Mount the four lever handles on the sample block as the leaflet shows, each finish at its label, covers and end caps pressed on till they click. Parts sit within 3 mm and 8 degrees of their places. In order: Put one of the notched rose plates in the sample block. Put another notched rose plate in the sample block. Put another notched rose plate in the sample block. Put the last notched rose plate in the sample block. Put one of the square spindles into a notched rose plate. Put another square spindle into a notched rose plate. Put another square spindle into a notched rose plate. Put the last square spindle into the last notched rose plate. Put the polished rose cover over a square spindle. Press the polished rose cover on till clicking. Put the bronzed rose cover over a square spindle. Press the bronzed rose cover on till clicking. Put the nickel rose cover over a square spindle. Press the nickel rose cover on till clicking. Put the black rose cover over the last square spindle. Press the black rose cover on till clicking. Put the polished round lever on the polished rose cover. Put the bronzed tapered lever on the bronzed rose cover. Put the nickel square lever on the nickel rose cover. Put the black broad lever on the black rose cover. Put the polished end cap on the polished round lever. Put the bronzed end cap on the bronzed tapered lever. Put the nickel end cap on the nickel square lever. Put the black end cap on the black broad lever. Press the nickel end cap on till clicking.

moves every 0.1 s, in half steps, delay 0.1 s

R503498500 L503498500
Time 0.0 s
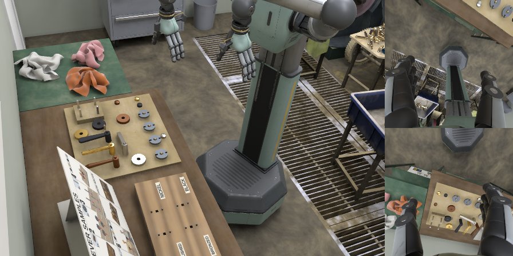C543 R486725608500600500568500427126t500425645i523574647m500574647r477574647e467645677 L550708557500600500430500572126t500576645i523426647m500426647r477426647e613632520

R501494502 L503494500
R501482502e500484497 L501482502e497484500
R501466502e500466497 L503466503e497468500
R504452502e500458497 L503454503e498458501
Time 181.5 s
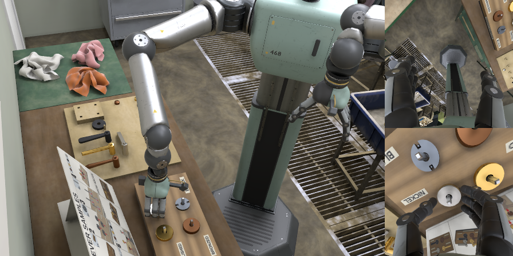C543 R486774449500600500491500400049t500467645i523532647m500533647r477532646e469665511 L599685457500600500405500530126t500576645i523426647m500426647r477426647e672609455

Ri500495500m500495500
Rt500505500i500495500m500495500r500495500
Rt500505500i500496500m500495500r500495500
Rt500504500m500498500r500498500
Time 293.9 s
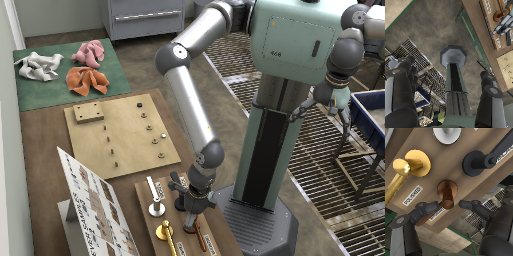C543 R516767434498599511537491592035t500473629i523602629m500525631r477601631e495659487 L600685457500600501405500530126t500576645i523426647m500426647r477426647e672609455

R498472507
R494468533500498500500
R485470564500494500500r500503497
R476482588499490498500
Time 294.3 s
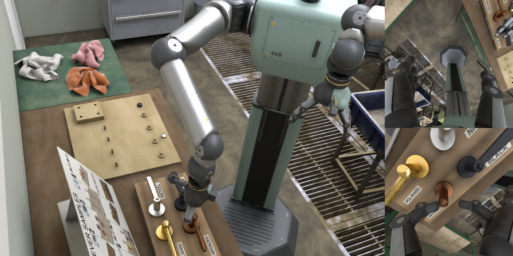C543 R515762439498599510536491593035t500473629i523602629m500525631r477601631e491655489 L600685457500600501405500530126t500576645i523426647m500426647r477426647e672609455

R470496603499490498500e426484562
R470506609500488497500e432488565
R471510608500488497500
R472514609499488498500
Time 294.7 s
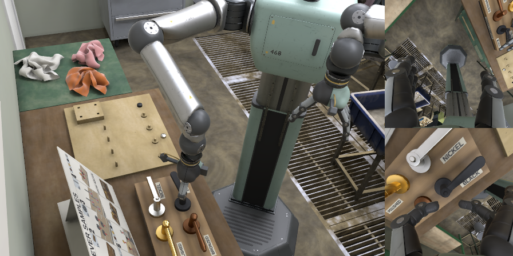C543 R509762461498600509527492596035t500473629i523602629m500525631r477601631e475651503 L599685457500600500405500530126t500576645i523426647m500426647r477426647e672609455

R472514609499488498500
R472516609502488499500e449516580
R471518608502488499500e452526587
R471520608499488498500
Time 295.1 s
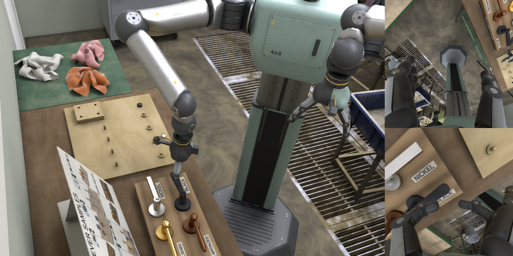C543 R503765484499600508518492598035t500473629i523602629m500525631r477601631e463653521 L600685457500600501405500530126t500576645i523426647m500426647r477426647e672609455

R472520609499488498500e461528605
R473520607500488500500e470530606
R471524608500488500500e476526614
R471526608499488498500e490524621
